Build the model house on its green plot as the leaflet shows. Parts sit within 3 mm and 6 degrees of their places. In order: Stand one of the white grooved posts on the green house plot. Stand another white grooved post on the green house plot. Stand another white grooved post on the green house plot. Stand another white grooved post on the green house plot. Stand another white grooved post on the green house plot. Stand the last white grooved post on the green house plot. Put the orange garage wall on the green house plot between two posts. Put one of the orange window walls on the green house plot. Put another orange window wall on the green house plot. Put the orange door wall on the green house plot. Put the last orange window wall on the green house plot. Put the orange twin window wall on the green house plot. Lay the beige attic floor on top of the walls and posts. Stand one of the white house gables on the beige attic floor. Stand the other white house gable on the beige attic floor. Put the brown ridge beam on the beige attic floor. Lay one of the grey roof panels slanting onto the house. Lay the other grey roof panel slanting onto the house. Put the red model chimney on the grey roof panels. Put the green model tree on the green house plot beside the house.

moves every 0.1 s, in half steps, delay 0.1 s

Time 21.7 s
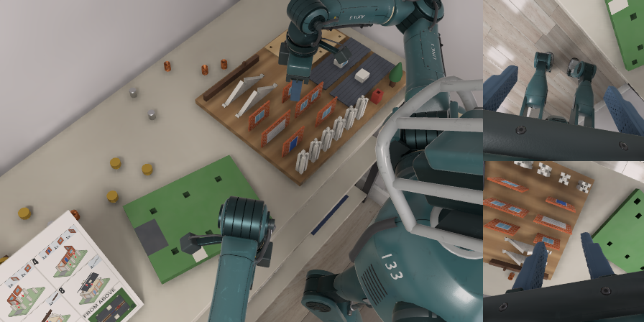C557 R531717437501600500482500402039e595687467 L499717330500600500518500598110e493676258

L483500419
L483498419
L483500419
L486500423
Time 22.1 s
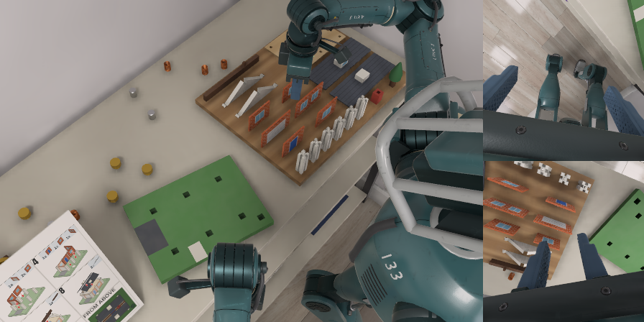C557 R531717437501600500482500402036e595687467 L495716310500600500518500598110e501679237

L489500439
L493498458
L494500480
hold
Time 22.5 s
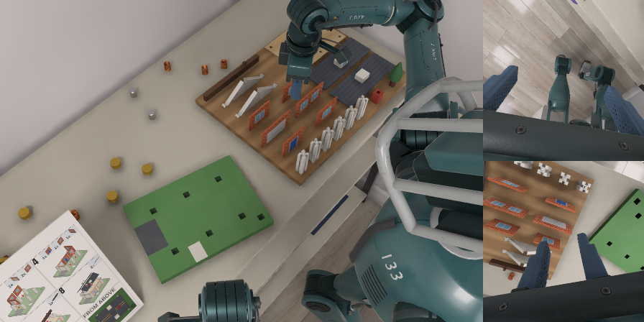C557 R531717437501600500482500402036e595687467 L494716301500600500518500598110e506681230

hold
hold
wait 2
R500504498500502500500
R500508496500504498500
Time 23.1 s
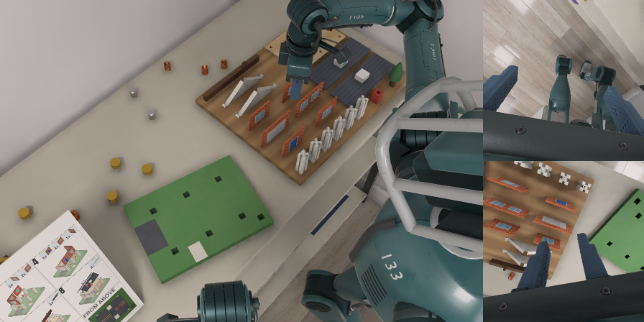C557 R531717437501600500482500402036e595687467 L494716301500600500518500598110e506682229

R500510496498504498500
R498512494498506498500
R499516492498508498500
R499520490498508496500e494506502
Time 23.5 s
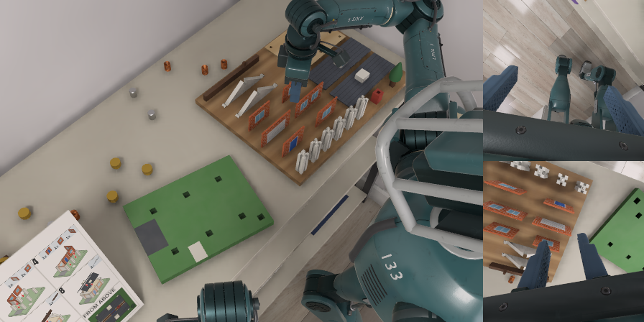C557 R531719436502600499478499402036e594686467 L494716301500600500518500598110e506682229

R499522490498508496500e494508502
R499524490498510496500e494506502
R501524488498512496500e496506502
R501528486496512496500e496508502
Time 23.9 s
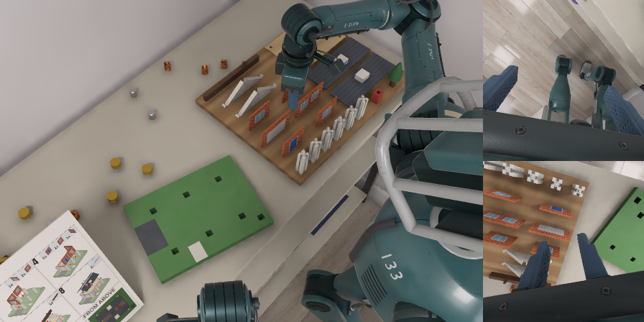C557 R531723434504600497472498404036e594688467 L493716301500600500518500598110e506681229

R501530486496514496500e498508502
R503530486496514494500e498506502
R505530484496514494500e496508502
R507530483498514494500e498508502
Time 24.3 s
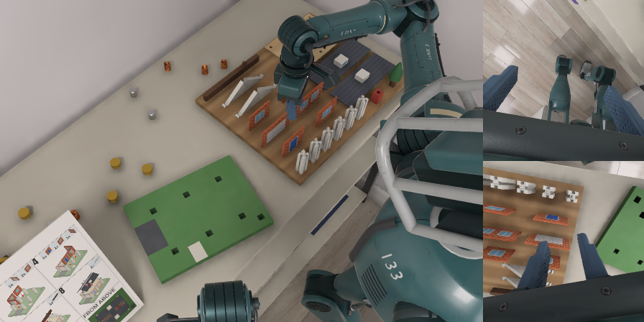C557 R531729431507600494463497407036e593689467 L494716301500600500518500598110e506681229

R507530483498516494500e500508502
R507530483496516494500e498508502 Le500494496
R509530483496516494500e500508502
R509532483496516494500e500508502
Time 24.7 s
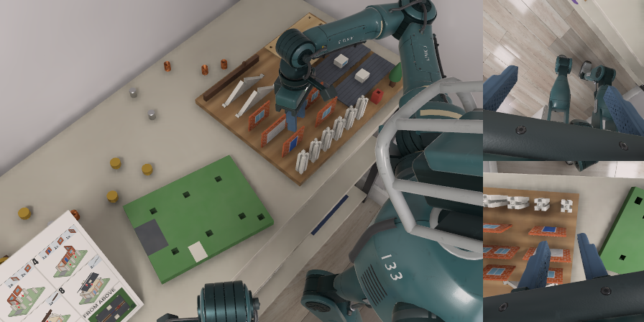C557 R533736427511599490451497413036e592691467 L494716301500600500518500598110e506681229

R511530483498514494500e502508502
R511526485498514494500e502506502
R511524485498514494500e502504502
R509522487496514494500e502504502
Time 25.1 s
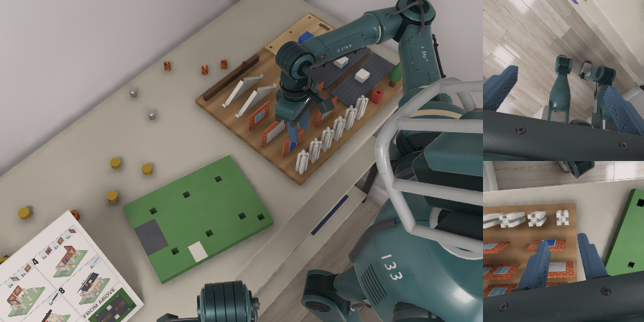C557 R535741424514598487443497418036e593692467 L494717301500600500518500598110e506681229

R511522487498512494500e502504502
R509520489498512494500e502502502
R509516489498510494500e502502502
R507514491498508496500e502502502
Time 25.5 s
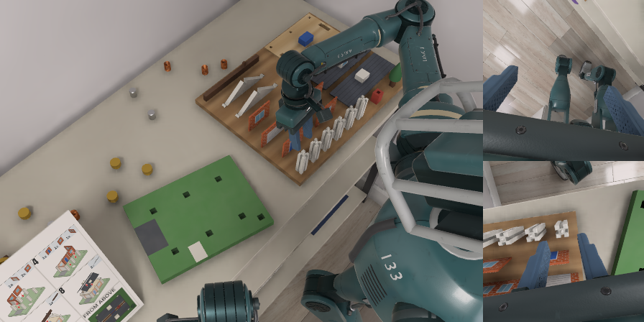C557 R537746421517597483435498424036e593693467 L494716301500600500518500598110e506681229

R507512491500508496500e502502502
R505510494500506498500e502500502
R504506496500504498500e502500500
R502504498e500500500
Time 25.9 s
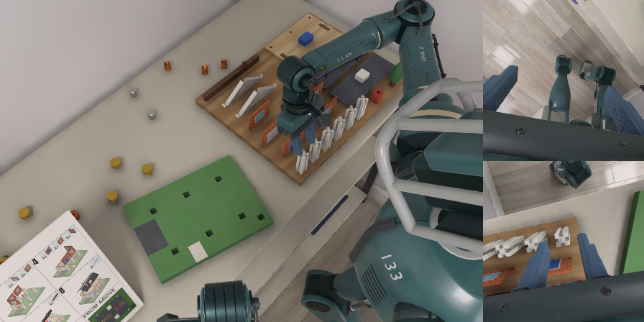C557 R538748420518597482431500427036e593693467 L494716301500600500518500598110e506681229

Re500500500
R500500500e500500500
Re502500500
Re502500500
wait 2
R500502500
R502512504
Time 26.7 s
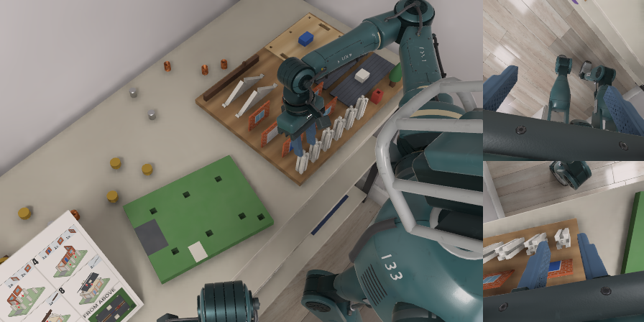C557 R539749420519597482431500428036e593693467 L494716301500600500518500598110e506681229

R504524506500502498500
R504542506
R502556504
R500558500
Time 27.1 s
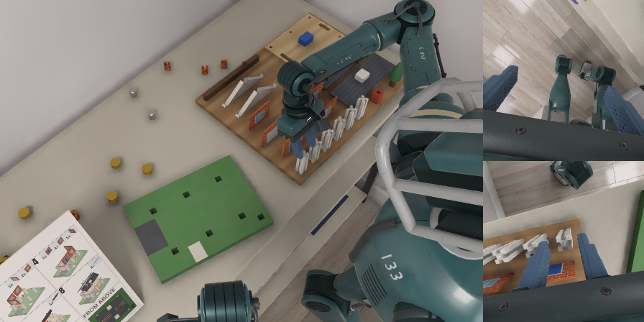C557 R539754421519596482430500429036e594694467 L494716301500600500518500598110e506681229

R500550500
R500532500
R500514500
R500504500
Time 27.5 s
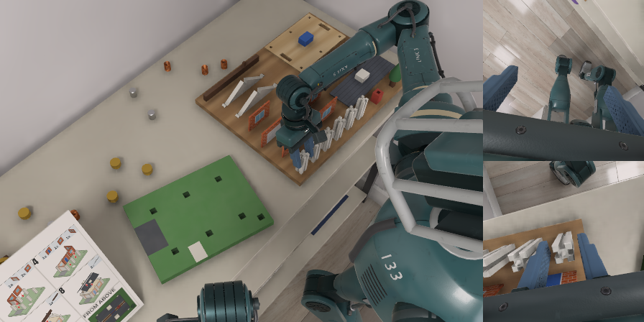C557 R539764421519596481430500429036e592695467 L494716301500600500518500598110e506681229

R500500500500500500464
R500500500
hold
hold
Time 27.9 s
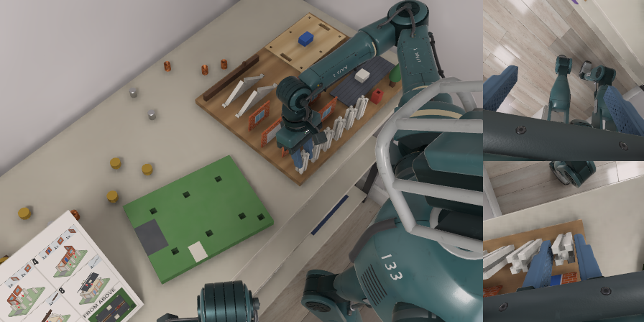C557 R539764421519596481430500429024e592695467 L494716301500600500518500598110e506681229

hold
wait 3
R500498500
R500486500
R496470500502502500500
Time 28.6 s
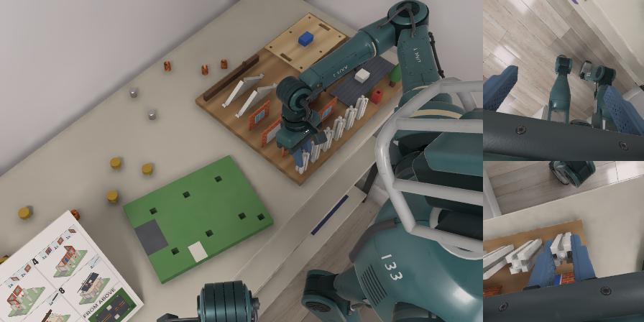C557 R539764420519596481430500429020e592695467 L494716301500600500518500598110e506681229

R481456493500512500500
R461450487500524502500
R432462477500540500500
R407480469500552500500
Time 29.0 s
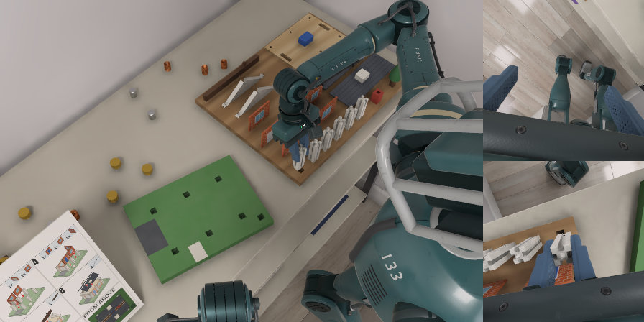C557 R534755419516597480422500438020e587693467 L494716301500600500518500598110e506681229

R395492464498556500500e411488493 Le500500500
R393496465500556502500e417486491
R393496467500558502500e418488485
R393496467500558502500
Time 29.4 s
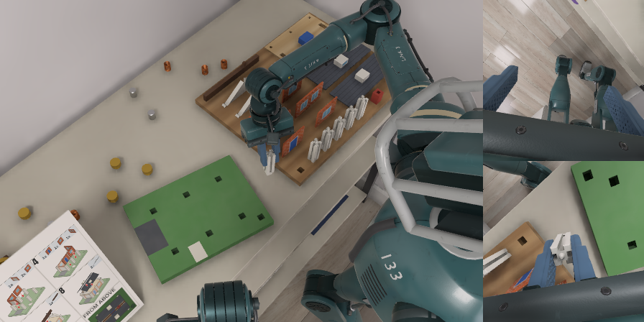C557 R515753413509596475405501468020e573692466 L494716301500600500518500598110e506681229

R393496469500558502500
R395498468500558502500
R395498468500558502500
R393496469500558502500
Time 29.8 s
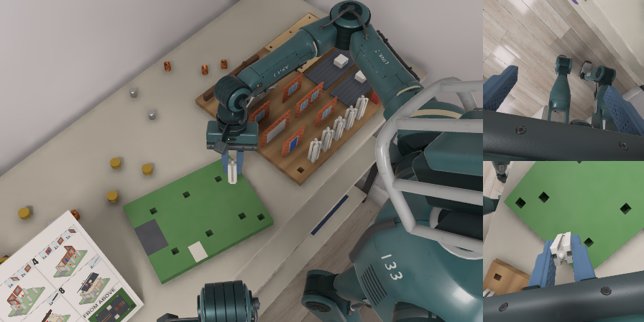C557 R490752405497597474401501515020e552690459 L494716301500600500518500598110e506681229

R393496469500558502500e424490454
R395498470500558502500e428488450
R393496473500558502500
R395498472500558502500
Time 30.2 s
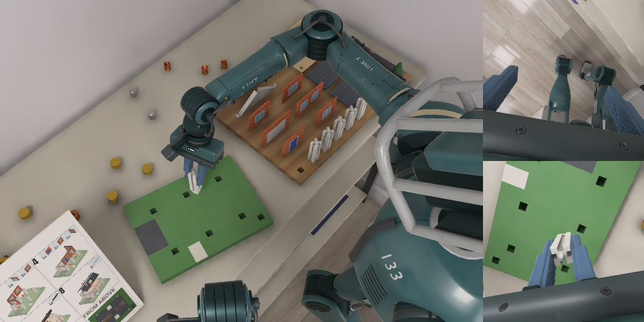C557 R471752399488597477413501550020e540689451 L494717301500600500518500598110e506681229

R399500472500556502500
R408506475500552502500
R430512484502540502500
R457516491502526502500
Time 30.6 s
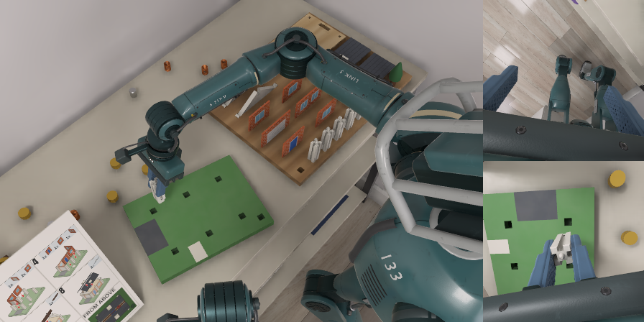C557 R450752393480597483440501580020e526689437 L494716301500600500518500598110e506681229

R482512497
R496504500500504502500
R500500502
R500500502
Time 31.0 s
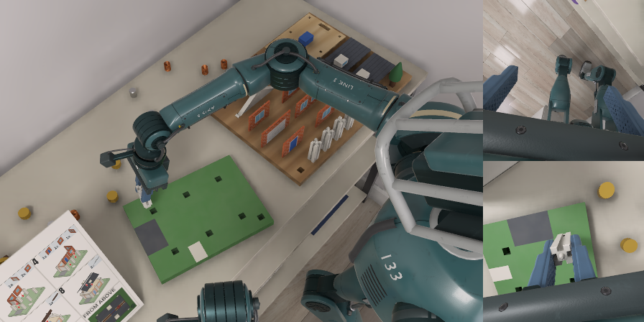C557 R444754391478597487450500586020e522690432 L494716301500600500518500598110e506681229

hold
R506508500
R510516499500500498500
R512522501
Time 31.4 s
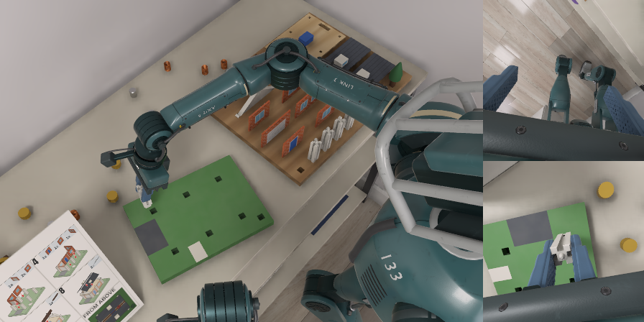C557 R444754391477596487450500586020e522690433 L494716301500600500518500598110e506681229

R510522499498502498500
R506520500
R502518502
R500512502
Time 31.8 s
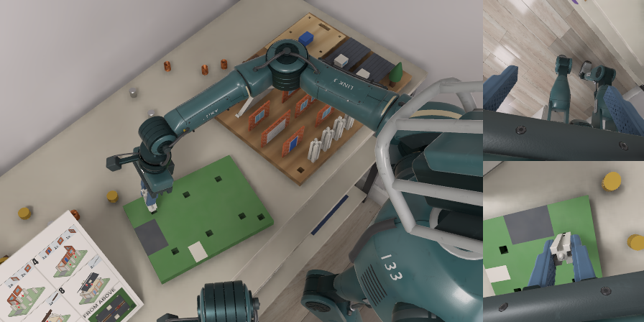C557 R446759391478597486450501587020e523692434 L494716301500600500518500598110e506681229

R500508500
R500506500
R500508500
R500510500
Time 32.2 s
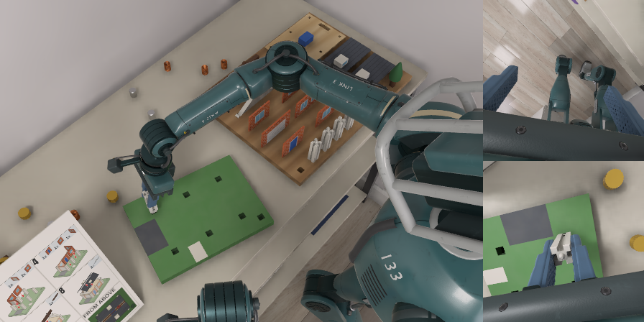C557 R447761391478597486450501587020e523693434 L494716301500600500518500598110e506681229

R500512500
hold
hold
hold
